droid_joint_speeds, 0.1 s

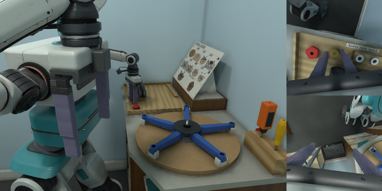R joints 147 71 -106 116 -55 115 -129, 300 -330 1122, 0 0 -100, 0 100 0, 128. L joints 98 130 -111 133 76 -83 46, 165 485 811, 0 0 -100, -65 76 0, 42. Torso joints 321. Base. Camera 481 -667 1350, -20 90 -39, 98 22 0

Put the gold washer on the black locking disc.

[0.00, 0.00, 0.00, 0.00, 0.00, 0.00, 0.00, 0.00, 0.00, 0.00, 0.00, 0.00, 0.00, 0.00, 0.00, 0.99, 0.000, 0.000, 0.000, 0.00]
